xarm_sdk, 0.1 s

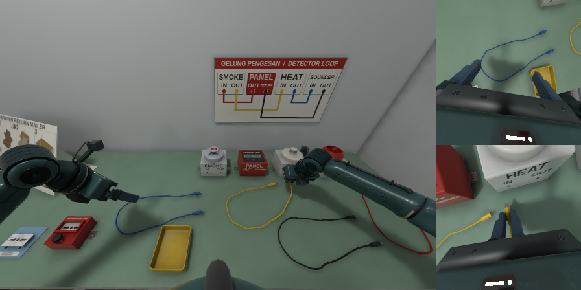R 551 -314 51, 42 -2 -91, -3 -100 0, 12. L 396 294 176, 42 -19 -89, -43 -90 0, 110. Base. Head 0 35. Camera 117 0 540, 82 0 -57, 0 -100 0
right.set_servo_cartesian([551.3, -313.8, 51.2, 179.8, -25.1, -1.9])
right.set_gripper_position(91)
left.set_servo_cartesian([396.2, 294.3, 176.3, -179.8, -27.4, -25.5])
left.set_gripper_position(850)
base.move(0.0, 0.0, 0.0)
head.move(0.1, 34.9)

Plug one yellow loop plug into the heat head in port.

right.set_servo_cartesian([564.3, -315.9, 38.2, 179.6, -25.2, 0.2])
right.set_gripper_position(0)
left.set_servo_cartesian([396.3, 294.3, 176.2, -179.8, -27.4, -25.5])
base.move(-0.2, 0.0, 0.0)
